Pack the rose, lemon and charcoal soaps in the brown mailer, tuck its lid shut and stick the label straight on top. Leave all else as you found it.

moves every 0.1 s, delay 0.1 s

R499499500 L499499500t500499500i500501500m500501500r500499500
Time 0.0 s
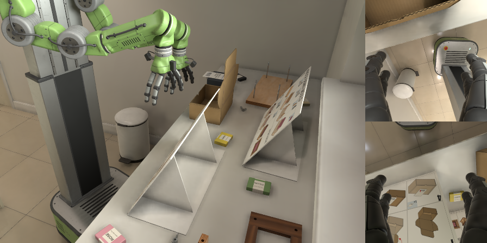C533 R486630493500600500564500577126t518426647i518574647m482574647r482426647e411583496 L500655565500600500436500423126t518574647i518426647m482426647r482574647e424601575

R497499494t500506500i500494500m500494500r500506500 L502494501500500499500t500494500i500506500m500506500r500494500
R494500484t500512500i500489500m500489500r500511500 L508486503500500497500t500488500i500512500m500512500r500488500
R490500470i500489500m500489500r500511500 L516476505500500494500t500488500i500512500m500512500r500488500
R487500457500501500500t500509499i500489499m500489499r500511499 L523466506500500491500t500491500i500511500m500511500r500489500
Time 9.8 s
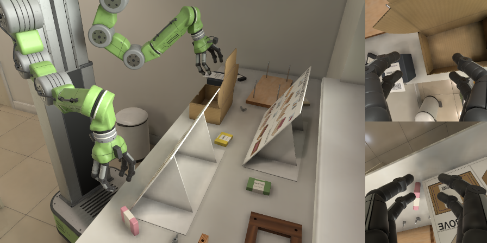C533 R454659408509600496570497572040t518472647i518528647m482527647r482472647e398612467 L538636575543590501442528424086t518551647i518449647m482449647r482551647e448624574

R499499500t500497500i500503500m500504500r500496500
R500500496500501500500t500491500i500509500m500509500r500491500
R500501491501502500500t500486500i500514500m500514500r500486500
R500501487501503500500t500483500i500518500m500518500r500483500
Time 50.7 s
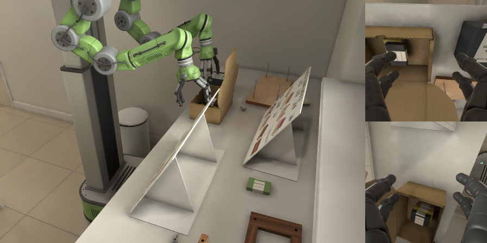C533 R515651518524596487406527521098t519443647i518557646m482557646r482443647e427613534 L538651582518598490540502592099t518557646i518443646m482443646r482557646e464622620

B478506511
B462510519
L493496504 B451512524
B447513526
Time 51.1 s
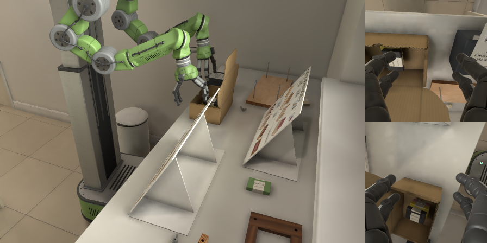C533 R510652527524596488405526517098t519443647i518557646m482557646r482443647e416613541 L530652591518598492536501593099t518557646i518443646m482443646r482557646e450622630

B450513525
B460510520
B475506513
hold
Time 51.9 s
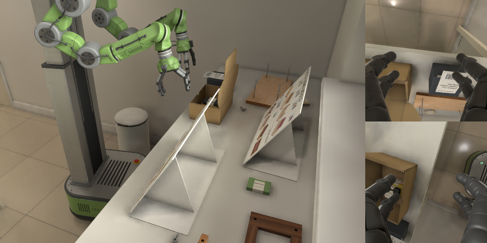C533 R496651544525596489404526511098t519443647i518557646m482557646r482443647e405613550 L511652609519598493530502595099t518557646i518443646m482443646r482557646e433622640

hold
hold
hold
hold
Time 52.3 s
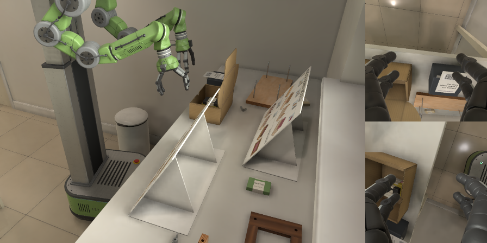C533 R494650545526596489404527511098t519443647i518557646m482557646r482443647e405613550 L510651610519598492530502595099t518557646i518443646m482443646r482557646e433622641

hold
hold
hold
hold
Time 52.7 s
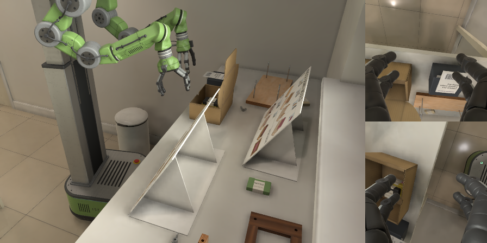C533 R495651544525596489404527511098t519443647i518557646m482557646r482443647e405613550 L510651610519598492530502595099t518557646i518443646m482443646r482557646e433622641

hold
hold
hold
hold
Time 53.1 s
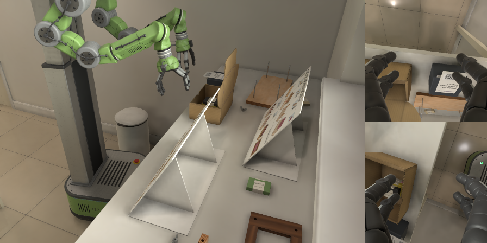C533 R495651545526596489404527511098t519443647i518557646m482557646r482443647e405613550 L510651610519598492530502595099t518557646i518443646m482443646r482557646e433622641

hold
hold
hold
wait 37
R507493501498495499500 L507495497497498499500
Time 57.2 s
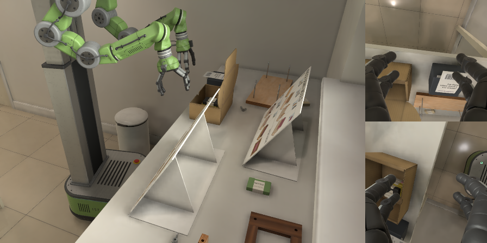C533 R495651545526596489404527511098t519443647i518557646m482557646r482443647e405613550 L510651610519598492530502595099t518557646i518443646m482443646r482557646e433622641

R516484502496489498500e516502501 L517490493494496497500e506497499
R527474502493483497500 L529485490490493496500
R533466503492478496500 L538481489487492495500
R535461503490476496500 L543479490484491495500
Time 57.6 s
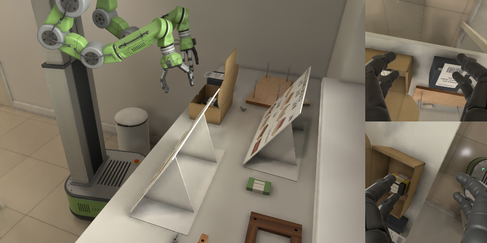C533 R503643545530594487405529492098t519443647i518557646m482557646r482443647e414611551 L519647606524596484523511597099t518557646i518443646m482443646r482557646e440619639

R534459503490477497500 L543480492483490495500
R533459503490477498500 L544481493483490495500
R533459503489477498500 L544482494483491495500
R535462503489477499500 L545484495483491495500
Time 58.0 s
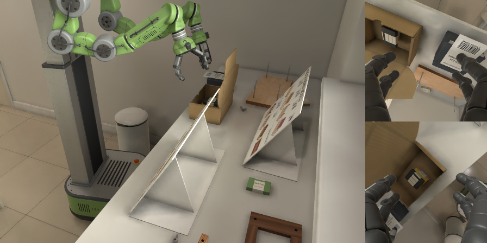C533 R518627546538592486415528456098t519443647i518557646m482557646r482443647e427602552 L538639602532589466511532594099t518557646i518443646m482443646r482557646e451617639

R538463503489477500500 L546486494482491496500
R541468503488477501500 L547489492483492497500
R544473503488477502500 L547490490483492497500
R547480504488477502500 L546491489483492498500
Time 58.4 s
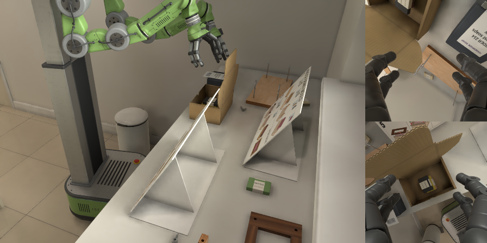C533 R535613547541590484434517427098t519443647i518557646m482557646r482443647e443590553 L558634599540577451502553585099t518557646i518443646m482443646r482557646e463613640

R547486504489478502500 L544492487484493498500
R539493504491482502500 L535494488487495498500
R528498502493487502500 L525496490491496498500
R514500501497493500500 L511498494495498499500
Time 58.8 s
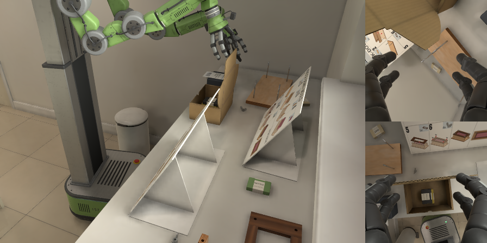C533 R553608549541590482457502410098t519443647i518557646m482557646r482443647e457581555 L575631594545566440496569572099t518557646i518443646m482443646r482557646e472609640

L502498497498499499500
R498500499500500499500
Re506514500 Le502504500
Re506514500
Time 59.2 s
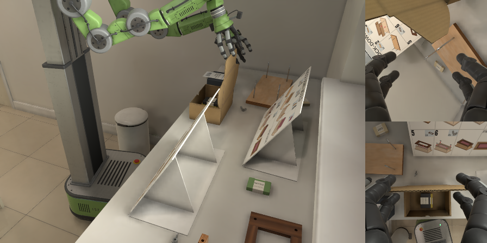C533 R555608549541589482461500408098t519443647i518557646m482557646r482443647e458581555 L577630592547564439496571570099t518557646i518443646m482443646r482557646e473609640

hold
hold
hold
hold
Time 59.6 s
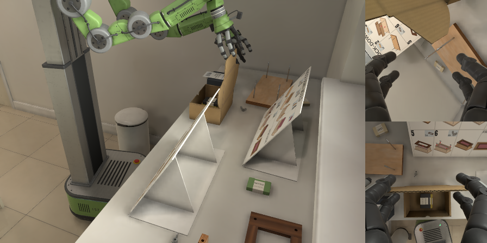C533 R556608549541589482461500408098t519443647i518557646m482557646r482443647e458583555 L577631592547564439496571570099t518557646i518443646m482443646r482557646e473610640

R497499500 L497498499
R497499499 L497498499
R497500499
hold
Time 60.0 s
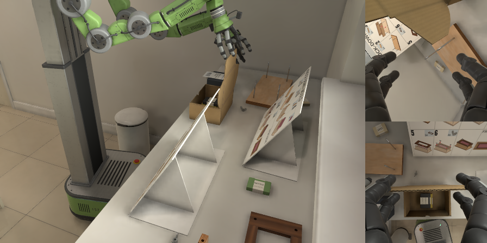C533 R555608548542589482460500408098t519443647i518557646m482557646r482443647e458583555 L577630592547564439496571570099t518557646i518443646m482443646r482557646e473610640

hold
hold
hold
hold
hold
R499499500
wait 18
R498504499499500498500 L504500493497497499500
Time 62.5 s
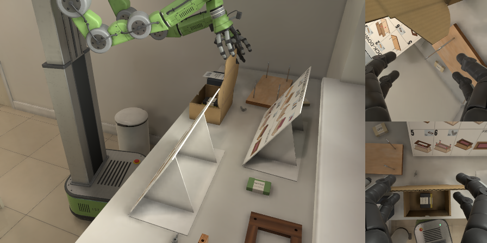C533 R555608549541589482460500408098t519443647i518557646m482557646r482443647e458583555 L577630592547564439496571570099t518557646i518443646m482443646r482557646e473610640

R497509499498500495500 L510501485494494497500
R497517500497500493500 L514502479493492496500
R497519500497500491500 L515501477492491495500
R494516501495500488500 L514501480492491496500
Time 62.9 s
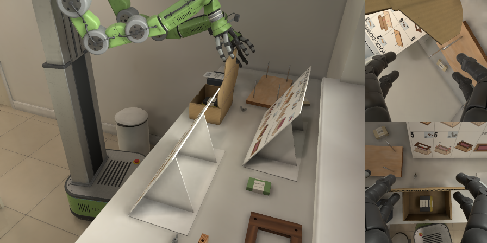C533 R555613548548585479460500408098t519443647i518557646m482557646r482443647e453592555 L582631586554557438493577564099t518557646i518443646m482443646r482557646e473611637

R492508502493500485500 L510501485494493497500
R490503504493500483500 L504500493
R490502504493500482500 L500499498499499498500
R490503504492500482500
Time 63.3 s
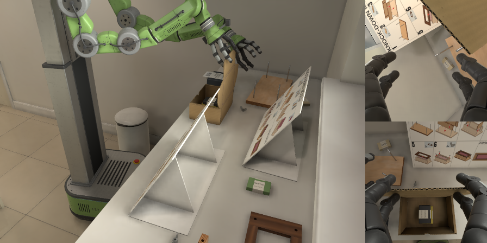C533 R552616549565571473461500408099t519443647i518557646m482557646r482443646e441605557 L586631581560551439491581558099t518557646i518443646m482443646r482557646e473612635

R491504503492500482500t499499499
R491505503492500482500r500499500
R491506503492501481500
R491507503492501481500i500501501
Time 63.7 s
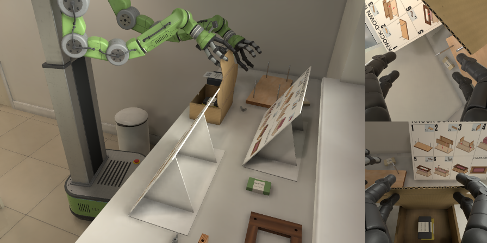C533 R549617551580549466461500408098t519443646i518557646m482557646r482442646e428617557 L586631581561550438492581558099t518557646i518443646m482443646r482557646e473612635

R492508503492500481500
R492510503492500482500
R492512503493500483500m500501501
R490517504495499488500r500501501
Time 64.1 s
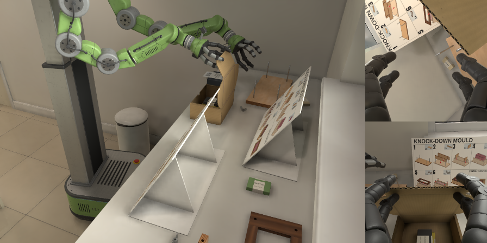C533 R546618552589524461460500408099t518443646i518558647m482557646r482442646e418625556 L586631581561550438492581558099t518557646i518443646m482443646r482557646e473612635

R488524505497499493500i500500499
R488531505499500499500
R490534504501500503500m500499499
R492533503503500507500
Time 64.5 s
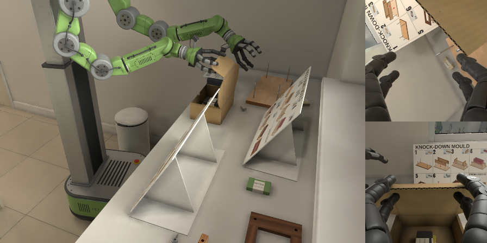C533 R541627554591515461460500408099t518443646i518558646m482558647r482443647e412630555 L586631581561550438492581558099t518557646i518443646m482443646r482557646e473612635

R495533501505500510500t500498500i500499500
R500530499505500512500r500500499
R503527498504500511500
R503517498503500507500t500501500
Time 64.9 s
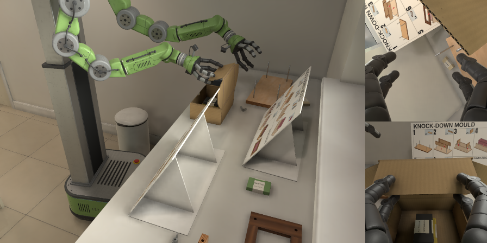C533 R540640555588530462460500408101t518441646i518558646m482557646r482443647e412629555 L586631581561550439491581558099t518557646i518443646m482443646r482557646e473612635

R501506499
R496490501502500501500
R490479503502500502500
R484469506502500503500
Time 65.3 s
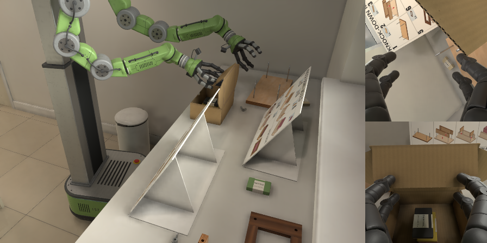C533 R540640555586535463460500408099t518442646i518558646m482557646r482443646e412628555 L586631581561550439491581558099t518557646i518443646m482443646r482557646e473612635

R479463509502499503500
R475462510501499503500
R474465510
R478469508497499496500
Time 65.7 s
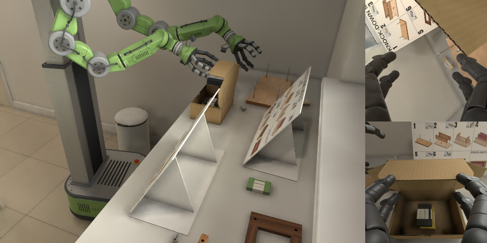C533 R531627558585539464461500408099t518442646i518557646m482557646r482443646e408624554 L586631581561550438491581558099t518557646i518443646m482443646r482557646e473612635

R485472505494498489500
R491473502490496482500
R497473500488494478500
R502473499487492478500
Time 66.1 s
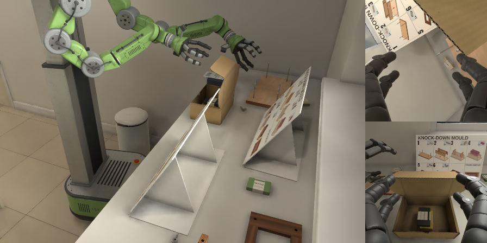C533 R526615560592520465465497406099t518442646i518557646m482557646r482443646e401627551 L586631581561550438491581558099t518557646i518443646m482443646r482557646e473612635

R507473498486492478500
R516474491484493480500
R525475483482495483500
R533476471480498487500
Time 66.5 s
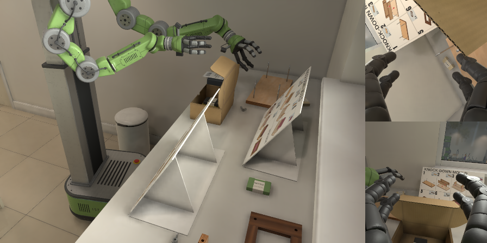C533 R531603558596487474473486405099t518442646i518557646m482557646r482443646e401630551 L586631581561550439491581558099t518557646i518443646m482443646r482557646e473612635

R539477460477500491500
R541478451474502495500
R539480446472504499500 L499499499
R536484444468504504500
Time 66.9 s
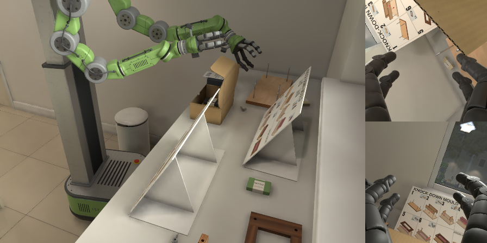C533 R547594541593470481469458415099t518442646i518557646m482557646r482443646e415629550 L586631581561550439491581558099t518557646i518443646m482443646r482557646e473612635

R533490445465504509500
R527499450463502514500
R520510457463501518500
R512523465463499522500
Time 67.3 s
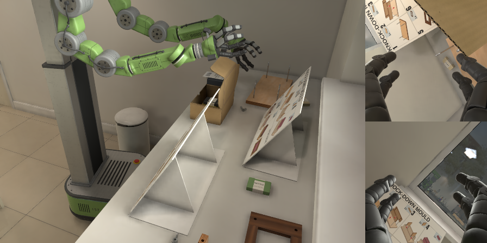C533 R560591520597476491475419447099t518442646i518557646m482557646r482443646e426614543 L586631581561550439491581558099t518557646i518443646m482443646r482557646e473612635

R505533471464497525500
R497542477467495527500e506477487
R491548480469494529500e505490490
R483553483471494530500e502496493
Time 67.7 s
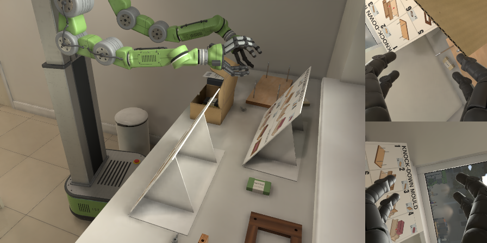C533 R562607509600509501509401493099t518442646i518557646m482557646r482443646e428605538 L586631581561550439491581558099t518557646i518443646m482443646r482557646e473612635

R478554485473494529500e501501495 Le502498500
R478545489478495524500e501501497
R482532492485496518500e502499498
R490516497492498510500e503497499
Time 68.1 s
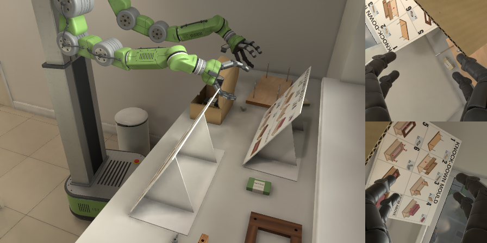C533 R554628504590544499543414529099t518442646i518557646m482557646r482443646e427605537 L586631581561550439491581558099t518557646i518443646m482443646r482557646e473612635

Re503498499
hold
R499498501
hold
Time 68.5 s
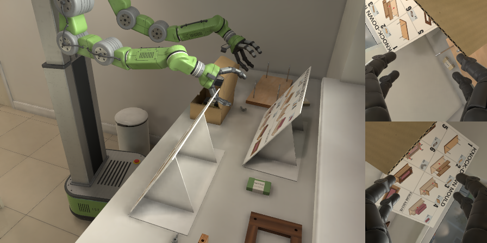C533 R552631503587550498547418533099t518442646i518557646m482557646r482443646e427605537 L586631581561550439491581558099t518557646i518443646m482443646r482557646e473612635

hold
R500499501 L499499501
R500499502
hold
L499500501
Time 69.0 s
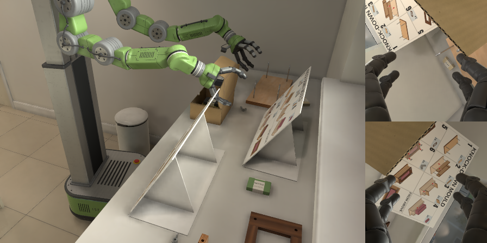C533 R553631503587550498547418533099t518442646i518557646m482557646r482443646e428605537 L586631581561550439491581558099t518557646i518443646m482443646r482557646e473612635

hold
L499499501
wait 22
R500499503 L500499498
R501499506 L499499496
R499499511 L494499494
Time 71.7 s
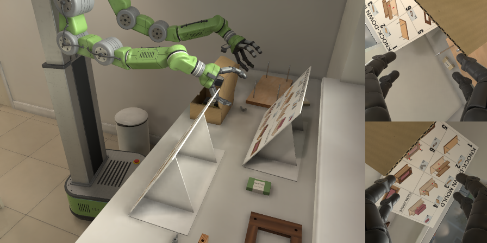C533 R553631504587549498547418533099t518442646i518557646m482557646r482443646e428604537 L586631580561550439492581558099t518557646i518443646m482443646r482557646e473611635

R496499515e496506506 L488500494e496502498
R490498516500501500500e491510507 L482499498
R484499514e487512508 L479498502499499500500
R482499515500503500500e485512509 L477499504499497500500e491507502
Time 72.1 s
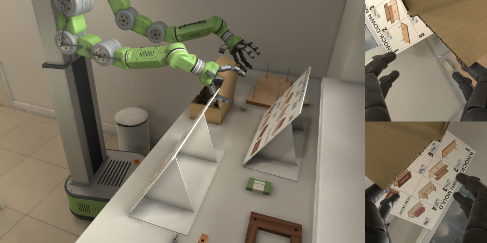C533 R551631509587550497548419533099t518442646i518557646m482557646r482443646e423608540 L581631579561550439491581558099t518558646i518443646m482443646r482557646e468615635

R483499517500504500500e484509510 L477499501499496500500
R486499519501506500500t501502501e485508511 L476499497500494500500t500498501
R488500520501508500500e487509511 L476500494499492500500
R491500521501509500500t501504501 L477499492499491500500
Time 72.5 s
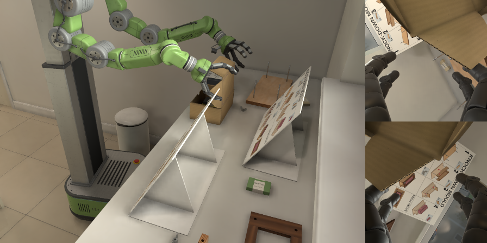C533 R544631516586550492550419530101t518440646i518557646m482557646r482443646e416612545 L572631580565551443488581558100t518559646i518443646m482443646r482557646e458619635

R494500522501509500500t501503501 L479500489499492500500t501497501
R498499523501508499500t501503501 L482500486499492500500
R501499522500506499500 L485500484499493500500
R502500518500504499500 L488500485499495500500
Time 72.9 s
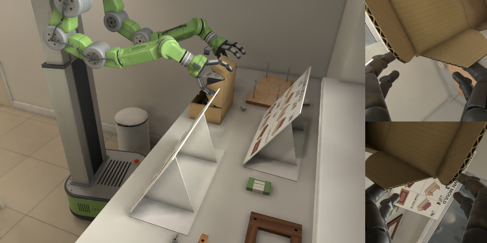C533 R542631525585550482553419524098t519443647i518557646m482557646r482443646e414612548 L564631575571550451481581555098t519557647i518443646m482443646r482557646e451622633

R503500513t500501500 L492500489
R502499508501501500500 L495499493500499500500
Rt500501500 L498499497
Lt500499500
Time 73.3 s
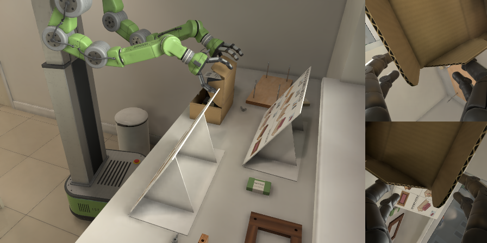C533 R543631528584550480554419523098t519443647i518557646m482557646r482443646e414612549 L562631572572550452480581555098t519557647i518443646m482443646r482557646e449622632

Rt500501500 Lt500500499
R499500501 L499500500
R500504500 L500504499
R502510500 L501509498
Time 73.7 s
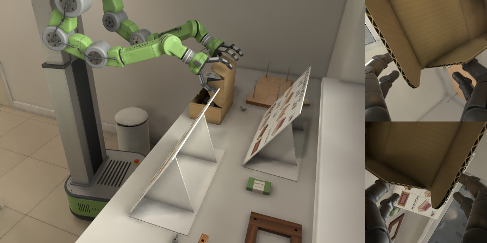C533 R543632528584550480554419522098t518443647i518557646m482557646r482443646e414612549 L562632571572550452480581555098t518557646i518443646m482443646r482557646e449622632

R504516499t500501500 L503516497
R506520499 L505520496t500500501
R503520500 L502521497
R498518502 L497518500
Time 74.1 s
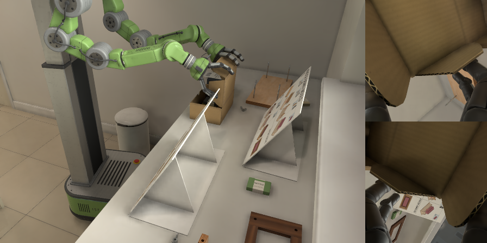C533 R545639528584550480554419522097t518444647i518557646m482557646r482443646e416614548 L564639570572550452480581555099t518557647i518443646m482443646r482557646e450623632

R489512505t501500500i500501500 L488513504
R481508508t501499500 L481508507t501500500
R477506510 L477506509
R477504511 L477505510
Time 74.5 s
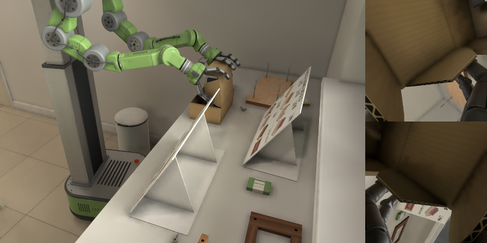C533 R539643530584550480554419522100t518443647i518558646m482557646r482443646e409616549 L558643573572550452480581555100t518558647i518442646m482443646r482557646e443626635

R477505511 L477506510
R479506510i500499500 L478507509t501499500
R483507508i500498501 L482507507i500501501
R488506505i500497501 L488506505i500502501
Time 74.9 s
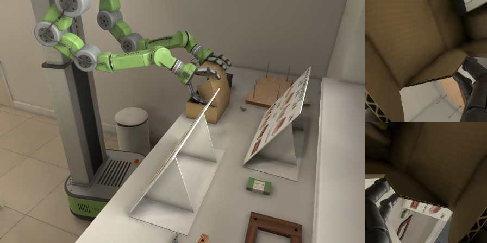C533 R531646534584550480553418522101t519442647i518559646m482557646r482443646e401617550 L549646576572550452480581554101t519558647i518441646m482443646r482557646e435629638

R493503503 L493504503i500503501
Ri500496501
Li500504501
Ri500496501 Li500505501
R499500500i500496501 L499500501
R494501501498500500500t500501500 L496501503501501499500i500506501
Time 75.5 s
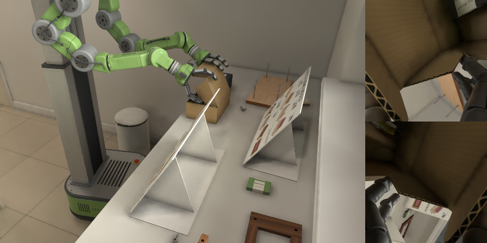C533 R529646535584550480553418522101t519442647i518559646m482557646r482443646e399617550 L547646577572550452480581554101t519558647i518440646m482443646r482557646e434630639

R488502503497499501500i500495501 L492502507502502498500
R482503505495498501500 L486503511504503497500
R478503504493497502500 L484502514506504496500t499500500
R477505502491495502500 L485504515508506495500i500503501
